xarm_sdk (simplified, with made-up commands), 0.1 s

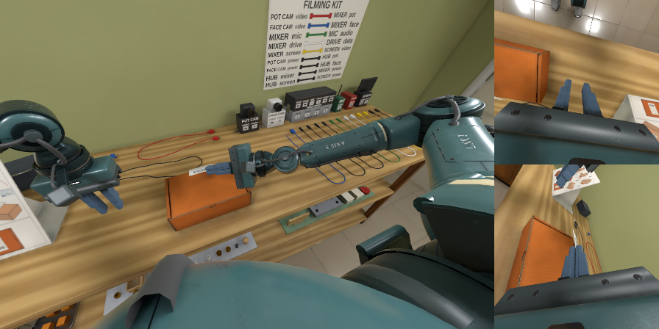R 443 -57 174, 47 84 -28, 50 0 86, 0. L 417 186 173, 0 1 -100, 0 100 1, 22. Base. Head -22 44. Camera 104 -29 507, 67 -27 -69, -38 -93 0
right.set_servo_cartesian([442.7, -57.1, 173.5, 107.7, -25.0, 143.1])
right.set_gripper_position(2)
left.set_servo_cartesian([417.1, 186.2, 172.6, 179.4, -0.3, -179.8])
left.set_gripper_position(168)
base.move(0.0, 0.0, 0.0)
head.move(-22.0, 44.1)

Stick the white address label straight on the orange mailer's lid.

right.set_servo_cartesian([433.6, -58.2, 143.0, 108.1, -25.7, 143.4])
right.set_gripper_position(0)
left.set_servo_cartesian([453.1, 141.1, 162.5, 179.4, -0.2, -179.9])
